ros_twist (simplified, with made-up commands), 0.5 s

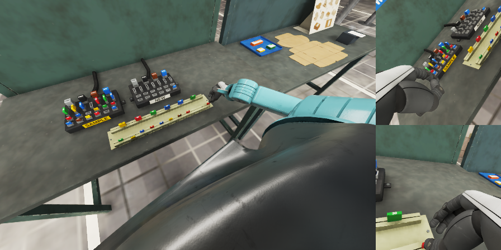R 403 -413 67, 38 26 -89, 63 -78 4, 19, tips 15 30 124, 24 63 125, 6 63 125. L 365 302 238, 0 0 -100, -91 42 0, 0, tips 33 -78 95, 29 -110 121, 6 -40 64. Base. Camera 111 -42 527, 43 -33 -84, -61 -80 0

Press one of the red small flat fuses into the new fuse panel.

right_twist: {linear: {x: 0.003, y: -0.006, z: -0.011}, angular: {x: -0.30, y: 0.24, z: 0.57}}
right_gripper: {position: 0.010}
right_thumb: {thumb_x: 0.000, thumb_y: 0.011, thumb_z: -0.002}
right_index: {index_x: 0.000, index_y: -0.005, index_z: -0.001}
right_middle: {middle_x: 0.000, middle_y: -0.005, middle_z: -0.001}
left_twist: {linear: {x: 0.000, y: 0.000, z: 0.000}, angular: {x: 0.00, y: 0.00, z: 0.00}}
left_gripper: {position: 0.000}
left_thumb: {thumb_x: 0.000, thumb_y: 0.000, thumb_z: 0.000}
left_index: {index_x: 0.000, index_y: 0.000, index_z: 0.000}
left_middle: {middle_x: 0.000, middle_y: 0.000, middle_z: 0.000}
cmd_vel: {linear: {x: 0.000, y: 0.000}, angular: {z: 0.000}}
